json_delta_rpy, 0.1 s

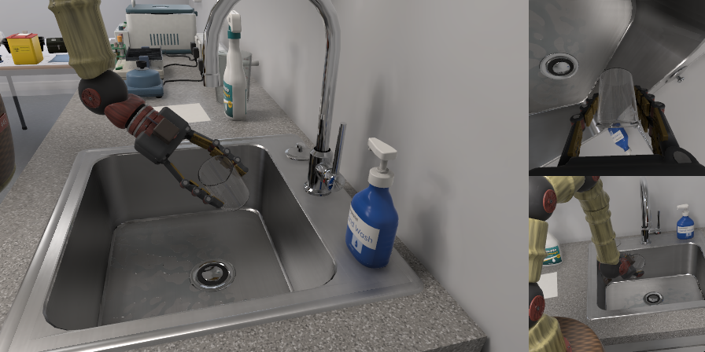R 663 -289 164, 73 -33 -59, 66 56 50, 67. Camera 576 -904 524, 23 85 -48, 97 -25 2

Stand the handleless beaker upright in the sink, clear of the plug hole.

{"arm": {"position": {"x": 3.7, "y": 2.4, "z": -6.5}, "rotation": {"roll": -3.7, "pitch": 3.4, "yaw": 3.9}, "grip": 0.48}}
